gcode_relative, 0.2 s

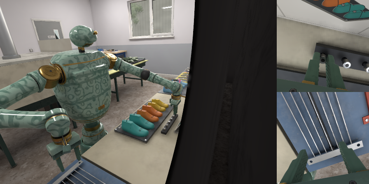R 365 -400 141, 1 0 -100, -16 -99 0, 60. L 568 361 41, 0 -1 -100, 0 -100 1, 13. Base. Camera 873 -620 625, -51 78 -37, 85 53 -6

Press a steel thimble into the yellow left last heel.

T2 G91 G1 X-0.7 Y0.4 Z18.1 A0.0 B0.0 C0.0 S0.0
